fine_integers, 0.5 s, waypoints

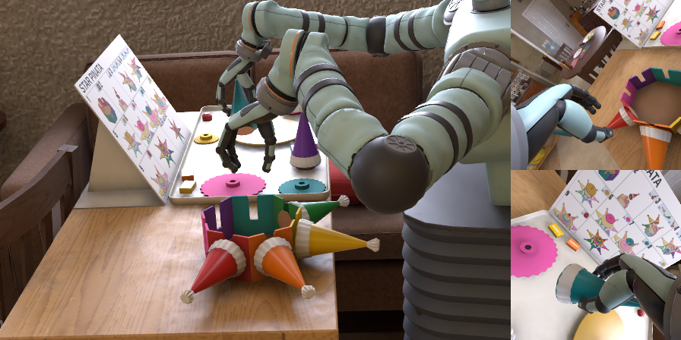R 571 -260 131, -20 -4 -98, 96 18 -20, 40, tips 13 13 105, 18 67 105, 3 65 105. L 395 278 223, 0 0 -100, -100 5 0, 36, tips 13 -15 105, 18 -64 105, 3 -64 105. Base. Camera 39 1453 716, 26 -89 -38, -96 -26 -7
57074,-26043,13132,-19173,-23074,2377,4021,1264,1336,10476,1776,6733,10544,301,6502,10529,39463,27810,22307,-21628,22782,-34,3644,1278,-1478,10465,1809,-6386,10504,333,-6379,10518,0,0,0

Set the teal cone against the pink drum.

50351,-7866,13906,-17017,-18392,-621,2544,1399,2885,10243,1747,5675,10427,319,6002,10428,39460,27811,22306,-21626,22782,-34,3646,1260,-1420,10465,1813,-6391,10502,363,-6335,10515,0,1,2
